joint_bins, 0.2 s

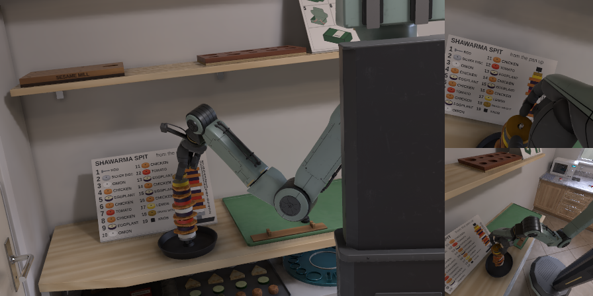R joints -70 27 108 -25 -100 60, 359 568 1128, -4 36 -93, 100 9 0, 23, tips 22 28 129, 23 85 132, 8 55 75, -14 51 67. Torso joints 748. Base. Camera -1034 226 1617, 95 13 -28, 11 -99 -9

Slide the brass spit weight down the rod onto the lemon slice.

128 128 128 128 128 128 18 128 128 128 128 128 128 128 128 128 128 128 128 128 128 128 128
